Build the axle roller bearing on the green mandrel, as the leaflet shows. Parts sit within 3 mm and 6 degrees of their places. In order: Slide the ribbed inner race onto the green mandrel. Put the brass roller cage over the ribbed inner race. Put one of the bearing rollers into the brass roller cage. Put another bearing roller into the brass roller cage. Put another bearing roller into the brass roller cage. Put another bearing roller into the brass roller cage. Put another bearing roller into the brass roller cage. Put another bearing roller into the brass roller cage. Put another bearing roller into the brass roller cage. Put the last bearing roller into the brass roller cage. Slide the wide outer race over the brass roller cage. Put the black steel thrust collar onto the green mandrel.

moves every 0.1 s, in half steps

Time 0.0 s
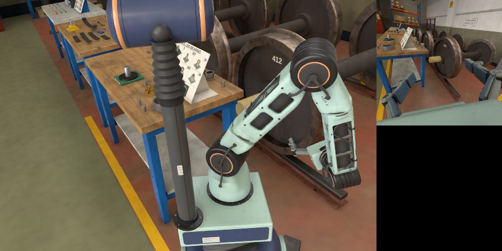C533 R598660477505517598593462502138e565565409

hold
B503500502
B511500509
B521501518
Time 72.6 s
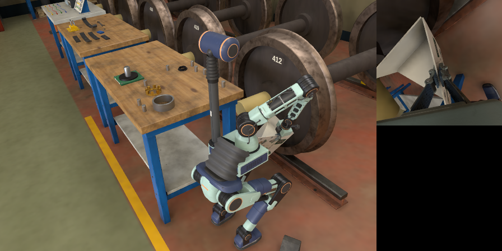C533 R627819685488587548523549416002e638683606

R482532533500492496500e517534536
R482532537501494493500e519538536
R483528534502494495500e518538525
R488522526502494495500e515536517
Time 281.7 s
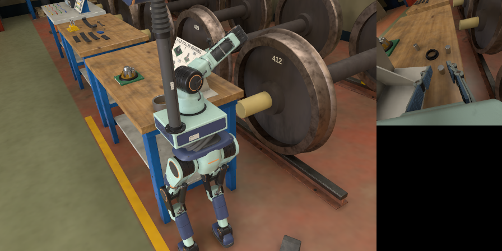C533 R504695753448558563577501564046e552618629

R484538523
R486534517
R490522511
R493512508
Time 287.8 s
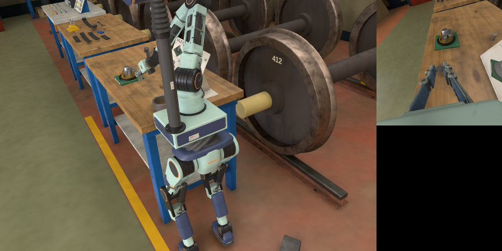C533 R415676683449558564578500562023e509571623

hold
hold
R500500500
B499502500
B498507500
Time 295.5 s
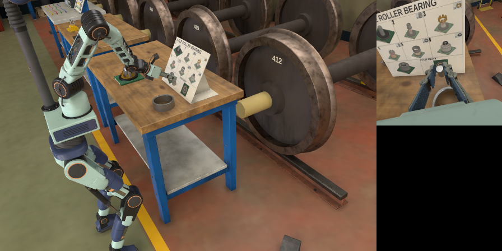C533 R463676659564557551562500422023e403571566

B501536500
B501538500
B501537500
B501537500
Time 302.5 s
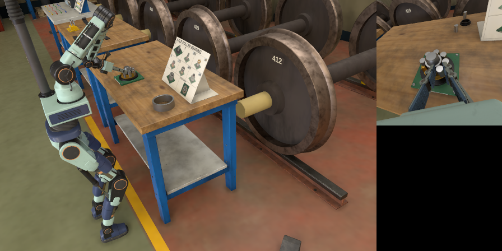C533 R374695744554557562575499434023e385588671

hold
hold
R499492498
R499476498
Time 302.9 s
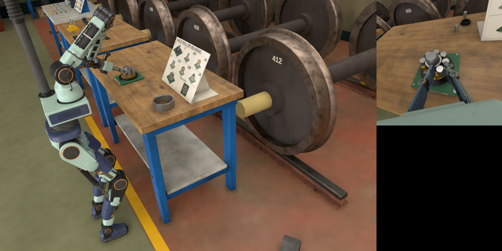C533 R374695744554557562575499434030e385587670

R505460502
R517446508500504500500
R535446515502510499516
R561464527502516499500
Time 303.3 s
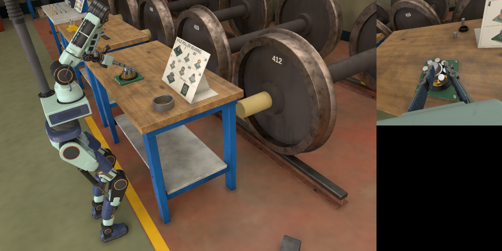C533 R378684745557556560573500432030e381579663

R584484539504520498500e515512500
R594502542503522497500e525532515
R594512542503524497500
R594516542503524497500
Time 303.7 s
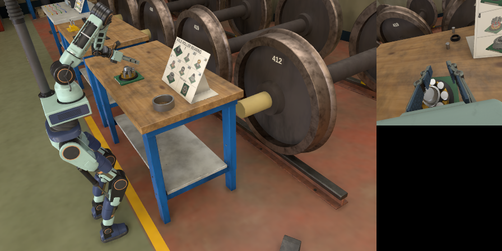C533 R398684755567555551561500420046e385584666

R594518542503524497500
R596520542503524497500
R594522542503522497500
R592520541503522497500
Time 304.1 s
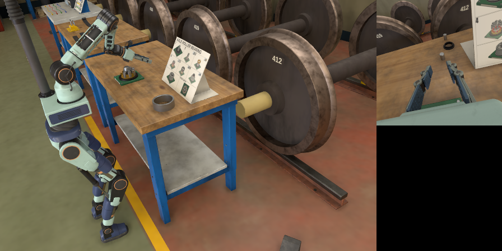C533 R419688764576552538545500411046e388595673

R583518537503520497500
R567516531501516497500
R546510523501510497500
R527506512501506497500
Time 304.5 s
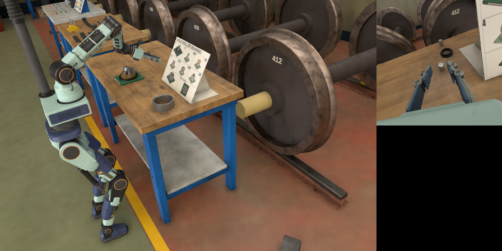C533 R434691771581551528533500406046e389604680

R514504507502504499500
hold
hold
hold
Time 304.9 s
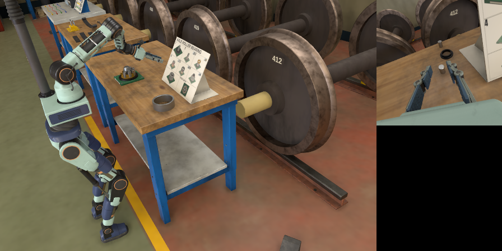C533 R435692772582550527531500405046e389606681

hold
hold
R510512502
R518524505
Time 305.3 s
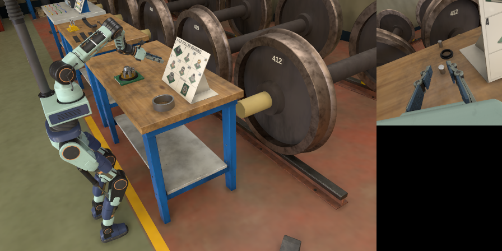C533 R437693772582550527531500405046e389607681

R526534508
R530534508
R528534509
R524530509
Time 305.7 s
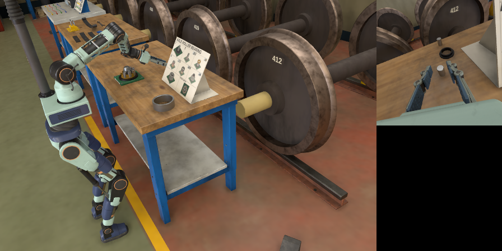C533 R443701774582550527531500405046e390613683

R516520506
R510512502
hold
hold
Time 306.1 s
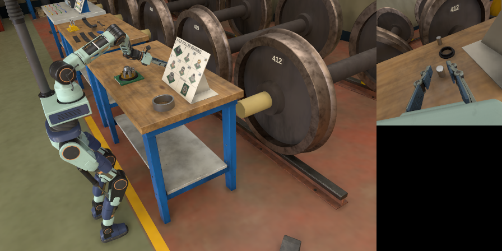C533 R445703775582550527531500405046e391616684

R500500500500500500460
R500500500500500500460
R500500500500500500460
R500500500500500500463
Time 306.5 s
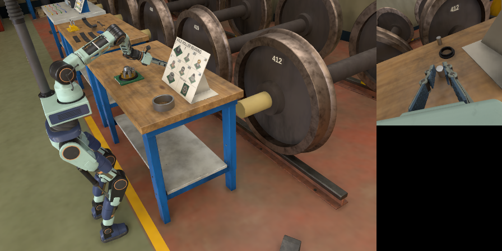C533 R445703775582550527531500405023e391616684

hold
hold
hold
hold
R500480500
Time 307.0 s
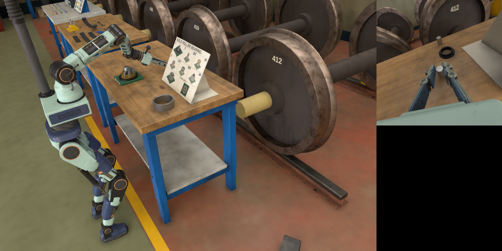C533 R445703775582550527531500405023e391616684

R497456499
R488428497e498456481
R472412493
R449412490500504500500
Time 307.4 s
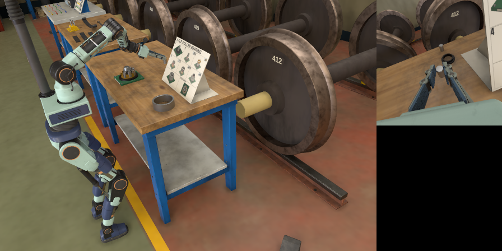C533 R440687774582550527531500405023e390607680

R428424487499506498500
R411450484499506498500
R399468481500506500500
R393480479500508500500
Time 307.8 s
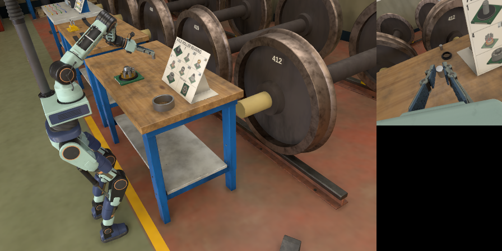C533 R420676769583550524528501404023e383596679

R391488479499508498500
R391494478499508498500e464494527
R391494478498508501500
R391494478498508501500
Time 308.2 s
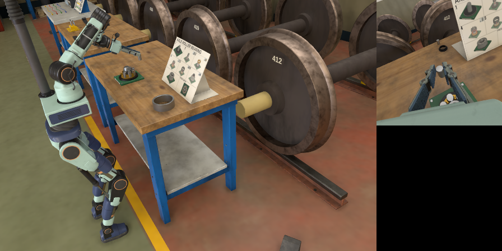C533 R397674764584550520523500403023e375593684

R390494480500508500500
R393500479500508500500
R400506480500508500500
R416514484500506500500
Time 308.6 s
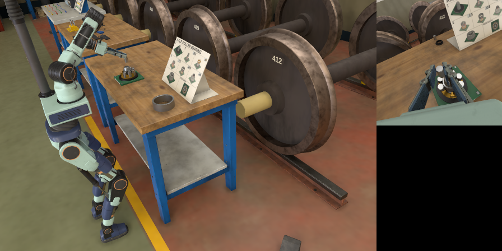C533 R375674760585550516518500402023e365593691

R435522488500504500500
R459534492500504500500e465512525
R474540496e472514520
R486532498
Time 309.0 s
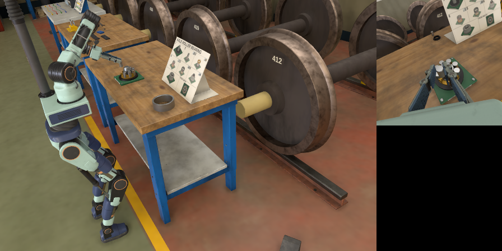C533 R367681758586549514516500401023e358596696

R497520497
R500508500
hold
hold
R499500498
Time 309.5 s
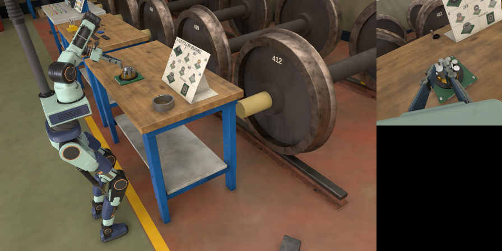C533 R366683758586550514516500401023e357598697

hold
hold
hold
R500502500
R502506499
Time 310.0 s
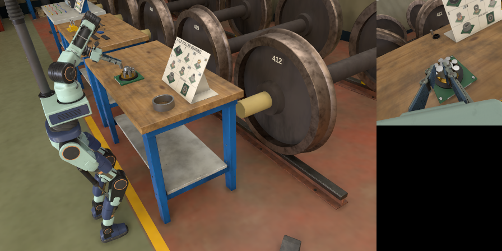C533 R366684758586550514516500401023e357598697

R502510499501500502500
R500512500
R500512500
R500510500
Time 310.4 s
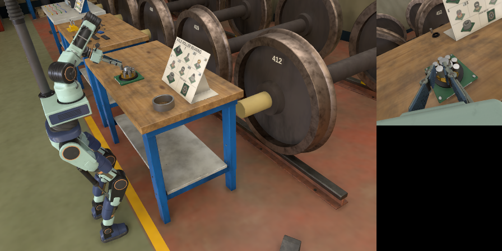C533 R366687758585550514516501401023e358599698

R500510500
R500510500
R500512500
R500512500
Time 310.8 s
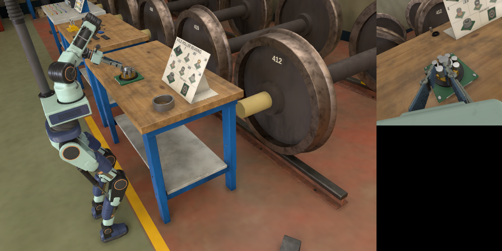C533 R366689758585550514516501401023e358601699

R500512500
R500510500
R500510500
R500510500
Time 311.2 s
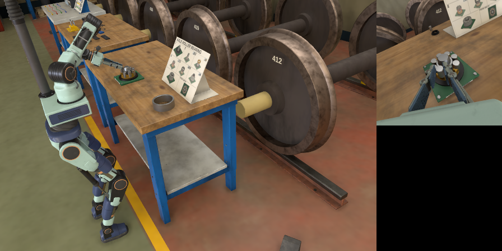C533 R366692758585550514516501401023e357602700

R500510500
R500510500
R500512500
R500512500
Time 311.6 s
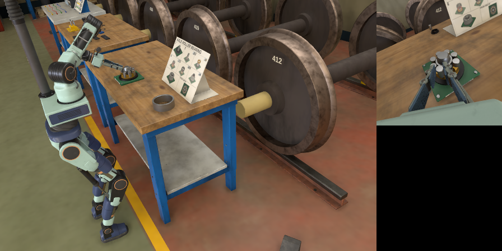C533 R366694758585550514516501401023e357604700

R500510500
R500510500
hold
hold
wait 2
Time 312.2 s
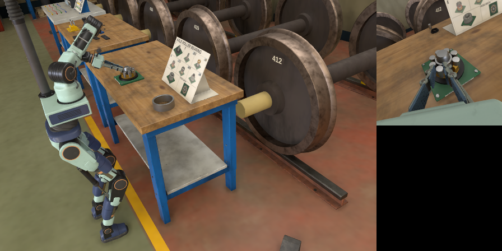C533 R366696758585550514516501401023e357605701

R500502500500500500510
R500502500500500500507
hold
hold
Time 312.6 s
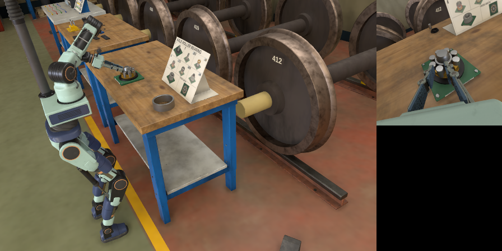C533 R366696758585550514516501401030e357605701

R500492500
R500474500
R505458502
R518454505500498500500
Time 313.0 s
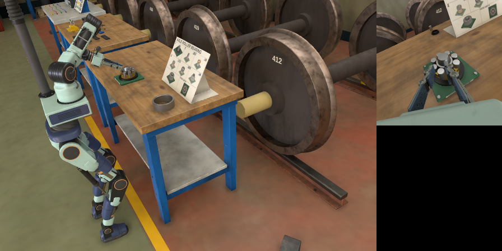C533 R366692758585550514516501401030e357602699

R542458509500492500516
R570460518500488500500e543464460
R590466524500484500500
R601470528499482498500
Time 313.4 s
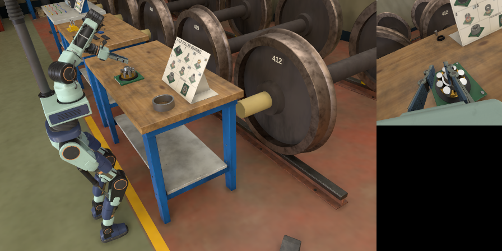C533 R381682762584550521524501403030e365594691

R601476528499482498500
R603482528500484500500
R604488525500486500500
R608496523502486499500
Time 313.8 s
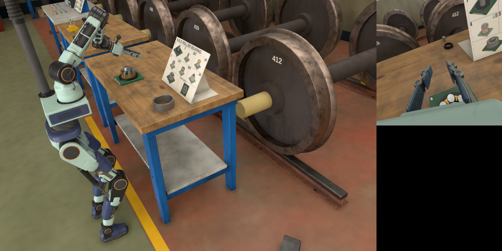C533 R404678768581550530535499406046e375590682

R604502520502488499500e545510468
R603506519500492500500
R608510519501494502500
R607514517503494501500
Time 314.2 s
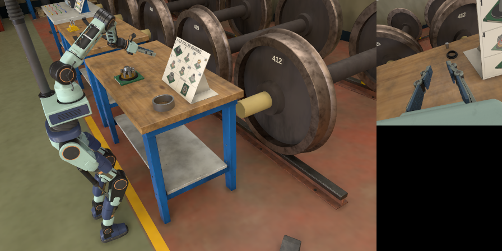C533 R424679772579550535541500409046e384593677

R608518514502494499500
R608522514
R603524514500496500500
R605524513
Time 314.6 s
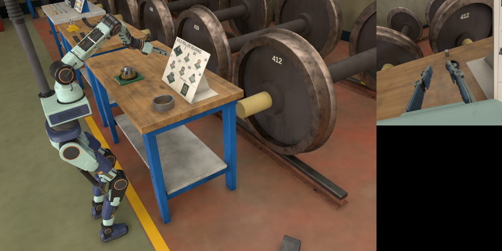C533 R450684776578550537544499410046e391601676

R606526511
R603528510502498499500
R595526509
R577522509
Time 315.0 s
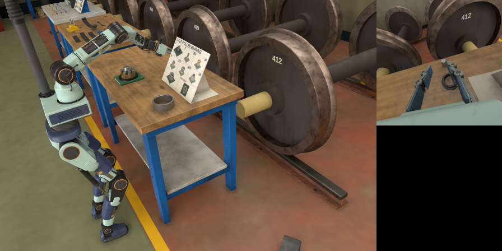C533 R470688778578550538544499410046e396613677

R553516506
R531510505
R515506504
hold
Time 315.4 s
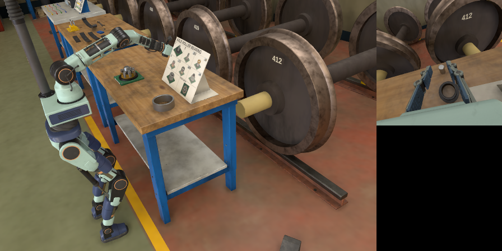C533 R481691780577550539545500411046e397620678

hold
hold
hold
hold
R508512503
